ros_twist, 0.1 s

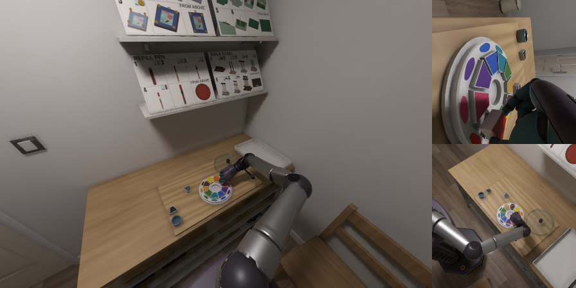R 554 -263 69, 59 18 -79, -28 96 0, 21, tips 15 21 124, 15 69 125, 6 44 63, -10 43 56, -22 41 51. Base. Camera 18 106 831, 69 -41 -59, -51 -86 0

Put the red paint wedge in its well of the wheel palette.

twist: {linear: {x: 0.000, y: 0.003, z: -0.006}, angular: {x: 0.01, y: 0.00, z: 0.05}}
gripper: {position: 0.005}
thumb: {thumb_x: 0.000, thumb_y: 0.000, thumb_z: 0.000}
index: {index_x: 0.000, index_y: 0.000, index_z: 0.000}
middle: {middle_x: 0.000, middle_y: 0.000, middle_z: 0.000}
ring: {ring_x: 0.000, ring_y: 0.000, ring_z: 0.000}
little: {little_x: 0.000, little_y: 0.000, little_z: 0.000}
cmd_vel: {linear: {x: 0.000, y: 0.000}, angular: {z: 0.00}}
